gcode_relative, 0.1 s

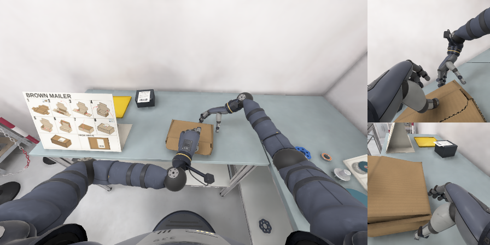R 583 -126 916, -41 29 -87, 58 82 0, 91, tips 15 -6 125, 22 98 126, 4 100 125, -13 101 121, -28 100 104. L 453 -55 996, 67 -30 -68, -68 14 -72, 30, tips 15 -15 125, 15 -76 125, 6 -43 74, -10 -40 66, -21 -39 60. Base. Head 1 49. Camera 128 2 1467, 65 2 -76, 2 -100 0

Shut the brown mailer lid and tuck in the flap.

T1 G91 G1 X0.0 Y0.0 Z0.0 A0.0 B0.0 C0.0 S91.3
T2 G91 G1 X-1.0 Y0.3 Z5.3 A0.0 B0.0 C0.0 S3.1
T2 M100 (thumb) 1.0 -11.2 -2.8
T2 M100 (index) 0.9 10.2 -2.1
T2 M100 (middle) 0.0 0.1 -1.7
T2 M100 (ring) 0.0 0.0 -1.9
T2 M100 (little) -0.8 0.0 -2.4
